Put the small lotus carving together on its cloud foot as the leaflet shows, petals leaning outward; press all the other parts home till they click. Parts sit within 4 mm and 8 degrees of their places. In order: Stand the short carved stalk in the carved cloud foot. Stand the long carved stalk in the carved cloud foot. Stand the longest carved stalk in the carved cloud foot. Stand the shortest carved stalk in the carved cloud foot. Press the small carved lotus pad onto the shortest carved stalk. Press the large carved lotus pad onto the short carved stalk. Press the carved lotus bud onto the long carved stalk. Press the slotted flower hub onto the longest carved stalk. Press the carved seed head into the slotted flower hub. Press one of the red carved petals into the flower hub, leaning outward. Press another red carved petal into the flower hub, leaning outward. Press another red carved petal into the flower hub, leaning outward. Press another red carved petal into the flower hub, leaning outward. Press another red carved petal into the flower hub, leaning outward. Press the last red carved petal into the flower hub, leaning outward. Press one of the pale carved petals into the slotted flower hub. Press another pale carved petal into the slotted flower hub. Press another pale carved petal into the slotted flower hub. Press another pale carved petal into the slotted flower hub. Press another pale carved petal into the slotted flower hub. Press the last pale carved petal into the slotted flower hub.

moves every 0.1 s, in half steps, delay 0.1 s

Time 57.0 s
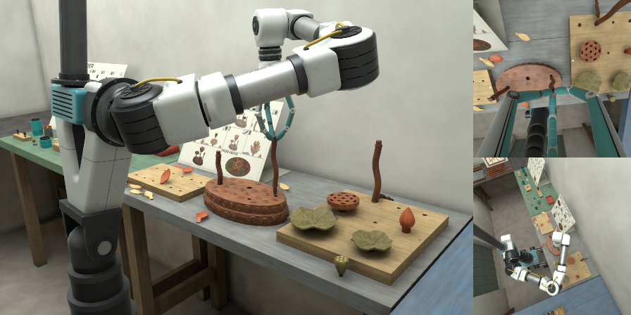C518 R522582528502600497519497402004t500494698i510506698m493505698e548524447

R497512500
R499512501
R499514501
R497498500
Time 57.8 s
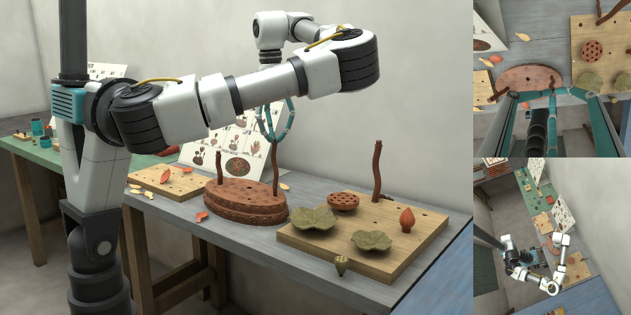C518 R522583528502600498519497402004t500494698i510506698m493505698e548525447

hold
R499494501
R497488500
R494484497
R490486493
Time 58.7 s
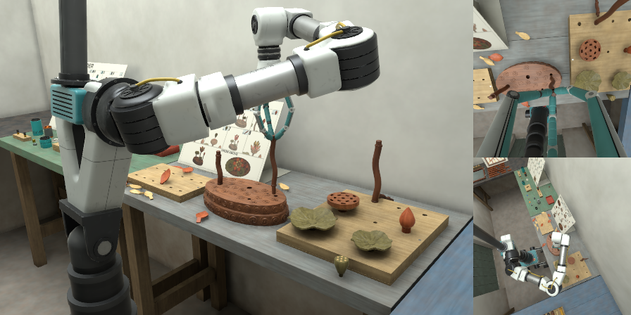C518 R521581527502600497519496402004t500494698i510506698m493505698e548523447

hold
hold
Ri470487485
Rt501512496
R497500503
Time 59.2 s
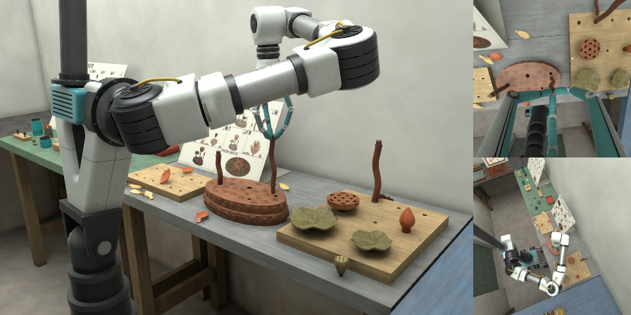C518 R521581526502600496519496402004t500494698i510506698m493505698e548523447

R500502506501498499500
R502502509
R505504509t501512496i471488486m525491489
R507504510t501511496
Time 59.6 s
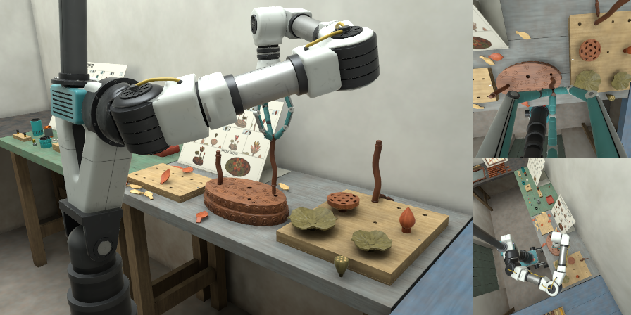C518 R521581527502600497520496402004t500494699i510506698m493505698e548523447

R507506510t501511496i472488486m524491489
R504506510501500499500t501510496i472489487m523492490
R500506506t501510496i473489487
R499508501
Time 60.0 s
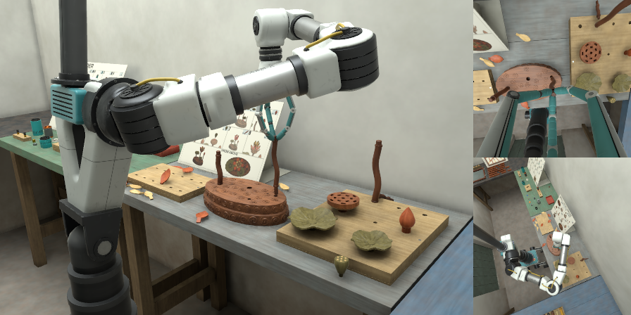C518 R523582529503600497520497402004t500494699i510506698m493505698e548524448

R497510500
R497512500
R497512500
R497498500t501511496i472488486m524491489
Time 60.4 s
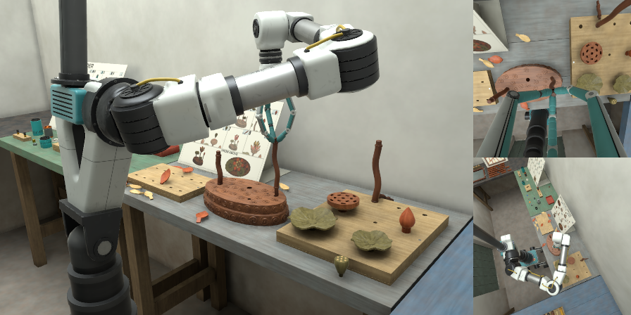C518 R523583529503600498520497402004t500494699i510506698m493505698e548525448

hold
hold
hold
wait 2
Rt501512496i471488486m525491489
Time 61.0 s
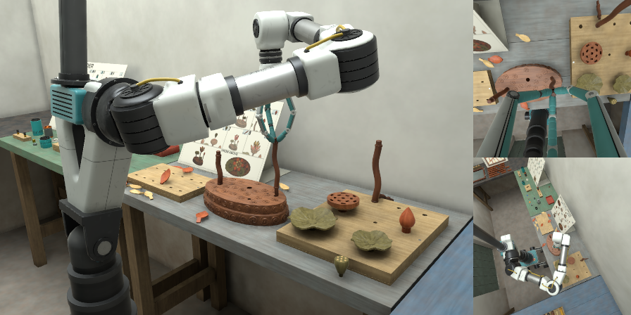C518 R523583529503600498520497402004t500494699i510506698m493505698e548525448

R496494501
R496488501
R493484498
R489486494
R486488491t501510496i472489487m524492490
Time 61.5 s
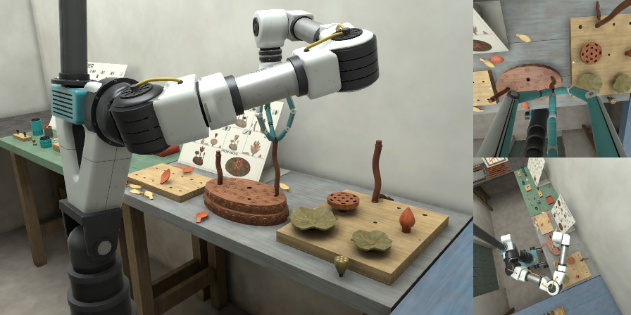C518 R523582529503600498520497402004t500494699i510506698m493505698e548524448

R486490491
R489492494
Ri473489487m523492490
hold
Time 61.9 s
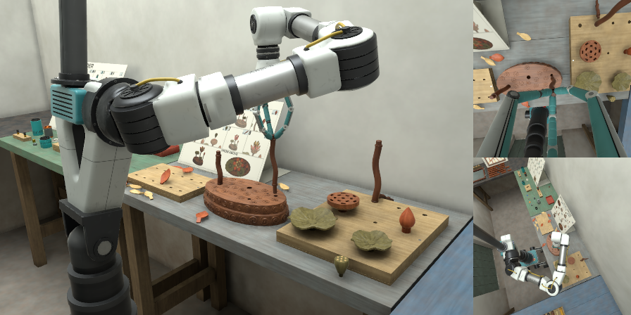C518 R521581527503600498520497402004t500494699i510506698m493505698e548524447

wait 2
R501502501501500501500
R506504503501500504500
R507506505
R507508505501500504500
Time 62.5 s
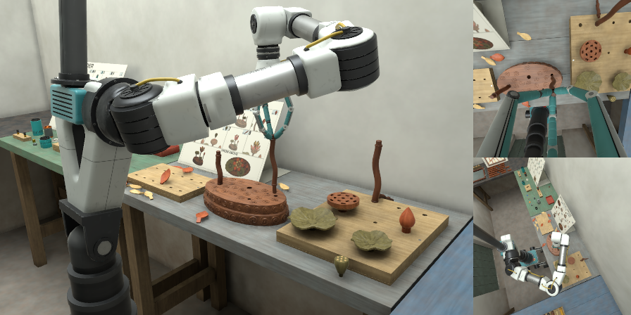C518 R521581528502600498520498402004t500494699i510506698m493505698e548524447

R504508504
R501510501501500501500
R500510500
R497512500
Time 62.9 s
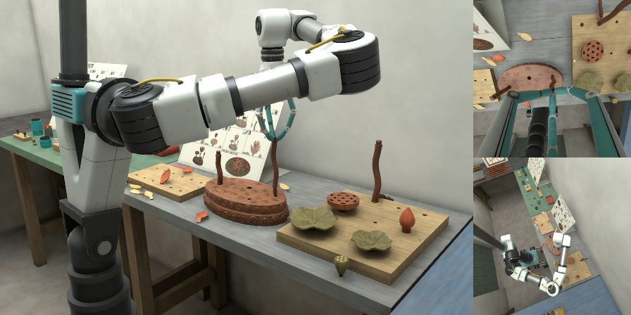C518 R522583528500600499520499402004t500494699i510506698m493505698e549526446

R497512500
R496512501
R497498500t501511496i472489486m525491489
hold
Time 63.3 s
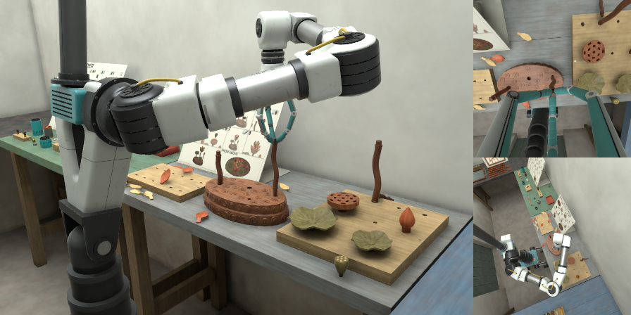C518 R522584528500600499520499402004t500494699i510506698m493505698e549526446

hold
hold
hold
hold
R496492501t501512496i470488486m526491489
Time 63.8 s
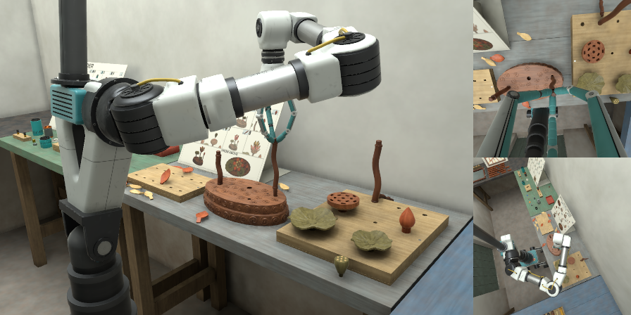C518 R522583528500600499520499402004t500494699i510506698m493505698e549526446

R496488501
R493484498t501513495m527490488
R489486494t501512495i471488486m526490488
R486488491501500499500t501511496i472488487m525491489
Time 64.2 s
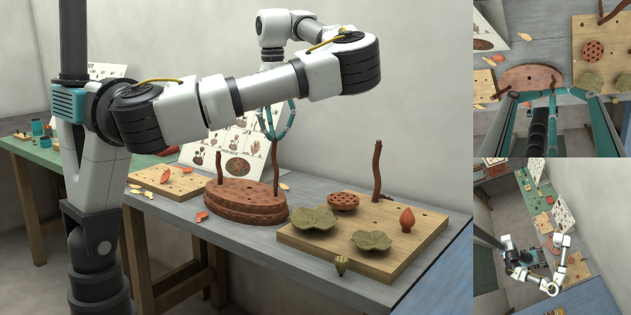C518 R522582528500600499520499402004t500494699i510506698m493505698e549526446

R486490491
R489492494
hold
R496498498499502499500
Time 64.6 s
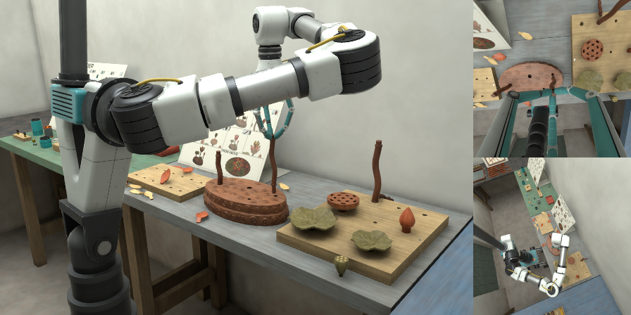C518 R521581527501600500520500402004t500494699i510506698m493505698e549525445

Rt501510496i472489487m524491489
hold
R497498500500500500500
R497500503
R500504506t501511496m525491489
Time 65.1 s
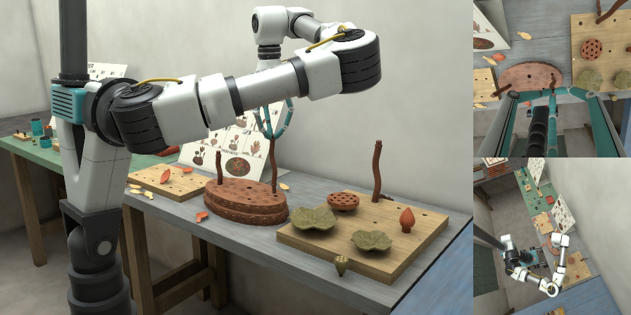C518 R521580527501600499519499402004t500494699i510506698m493505698e549525445

R502508509
R504510510
R504508510
hold
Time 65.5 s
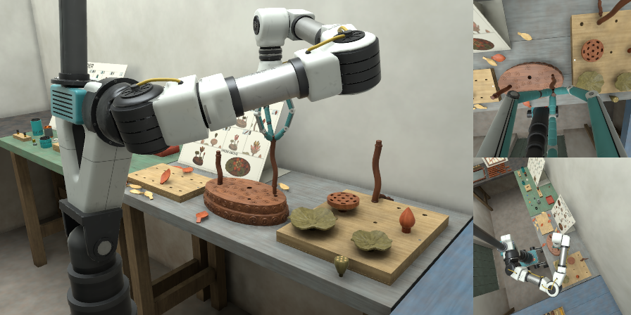C518 R521582528501600499519499402004t500494699i510506698m493505698e549525446

R501502504
hold
hold
hold
hold
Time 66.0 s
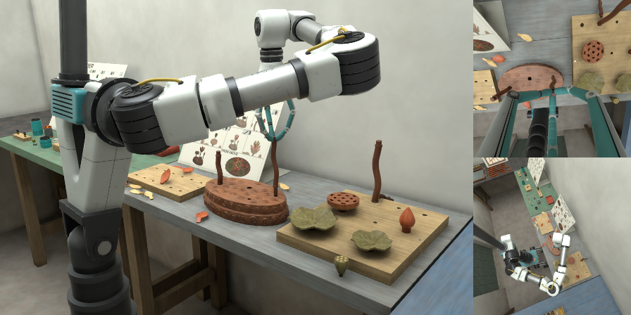C518 R522583529501600499519499402004t500494699i510506698m493505698e549526446

R499498501
R499500501
R499502501
R499504501
R497506500
R497508500
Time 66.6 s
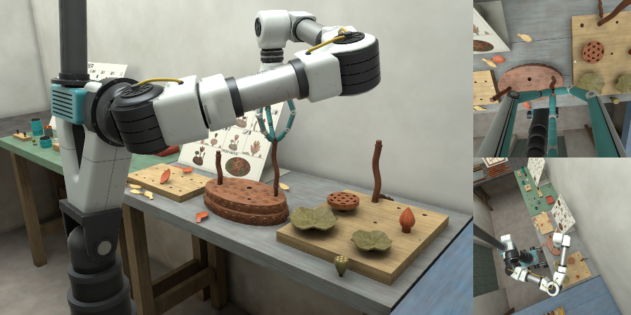C518 R522583529501600499519499402004t500494699i510506698m493505698e549526446

R497512500
R496514501
R499520501
R499524501t501511496m526491488
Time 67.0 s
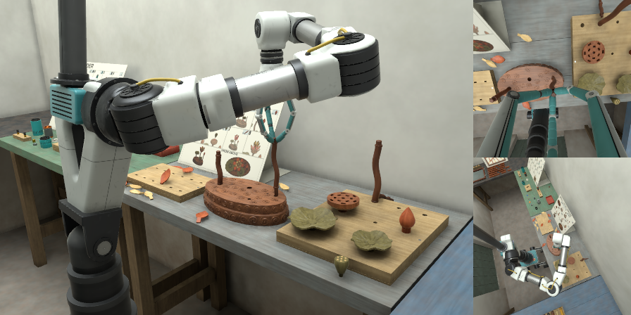C518 R522584529501600500519499402004t500494699i510506698m493505698e549526446

R499500501t501512496i471488487m527491488
Rt500518492i475486490m523485489
hold
hold
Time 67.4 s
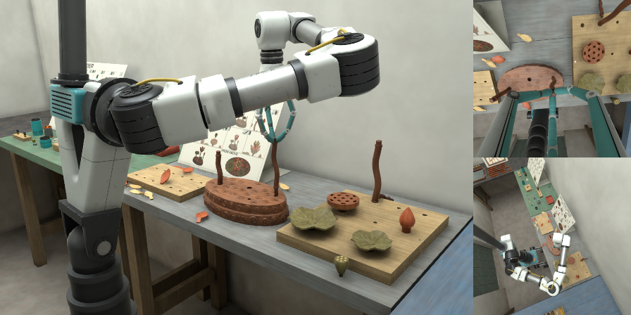C518 R522584529501600499519499402004t500495698i510506698m493505698e549527447

hold
Ri474485488
R497500500t500518492i473484487m525486488
R497498500
R496496498i472484487m526486488
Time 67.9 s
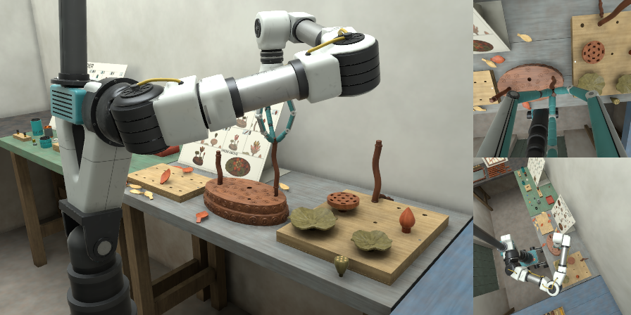C518 R522583529501600499519499402004t500495698i510506698m493505698e549526447

hold
hold
R494498500
R496500501t500517492i472486487
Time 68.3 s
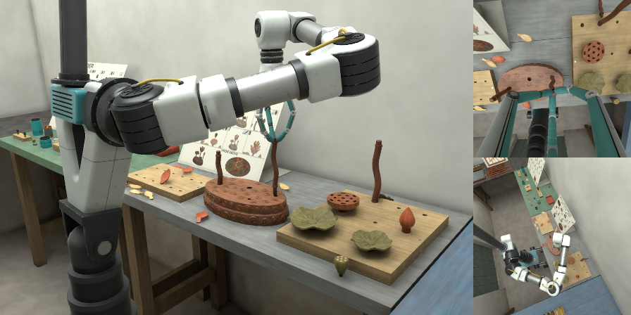C518 R522583529501600499519499402004t500495698i510506698m493505698e549526446

R496504501t500517493i473486487m524487488
R497506500
R497510500i471485486m526486487
R497512500
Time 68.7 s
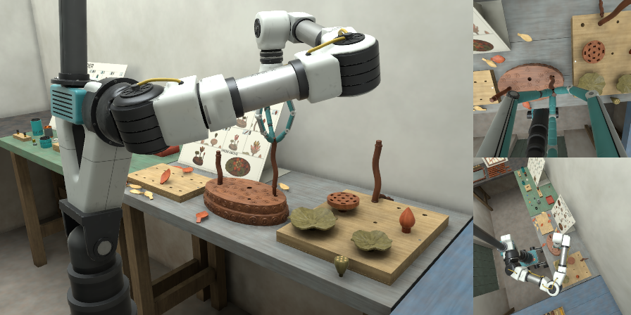C518 R522584529501600499519499402004t500495698i511506698m493505698e549526446

R497518500
R499522501t500518492i470485486m527486487
R499500501t500519492i469485485
Rt500520491i471484486m527484486
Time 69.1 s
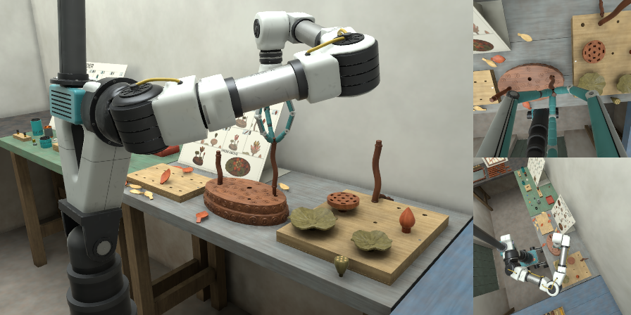C518 R522584529501600500519499402004t500495698i511506698m494505698e549527446

hold
hold
hold
hold
R497498500t500519492i472485487m525485487
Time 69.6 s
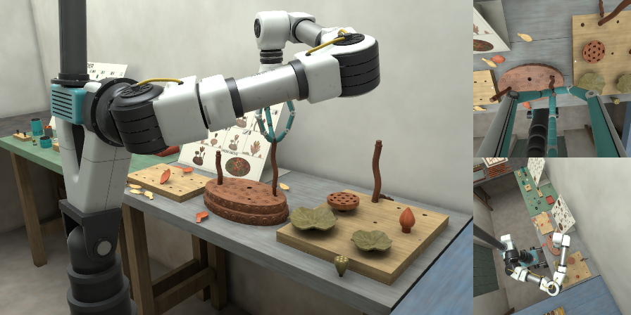C518 R522584529501600499519499402004t500495698i511505698m494505698e549527447

Rt500516493i476487489m522487489
R497496500t500514494i478488491m519488491
R497494500t500513495i480489492m518489492
Rt500512496i481490493m516490493
R497494500t500511496i482491493m515491493
Rm515491494
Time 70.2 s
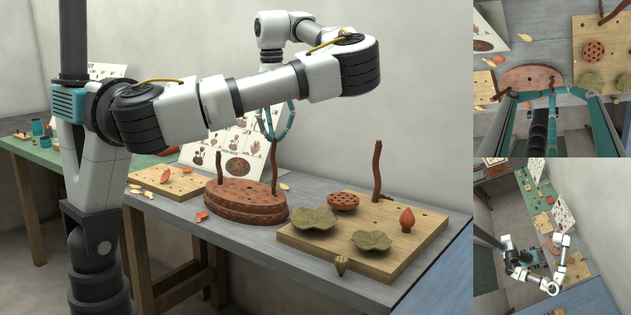C518 R522583529501600499519499402004t500494698i511505699m493504698e549526447

Rt500511496i483492494
Ri484492494m514492494
Rt500510496
hold
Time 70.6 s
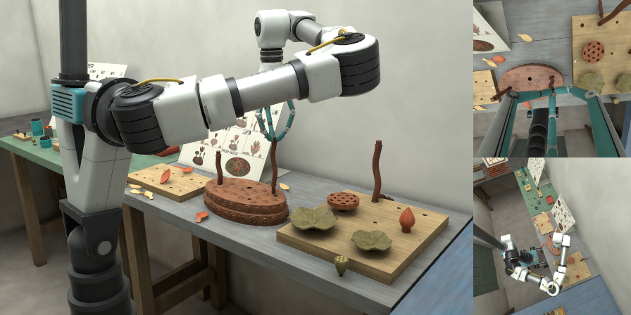C518 R522583529501600499519499402005t500494698i511506699m493504698e549526447

hold
R497500500499500499500
R497500500496500498500
hold
R497498500496500498500
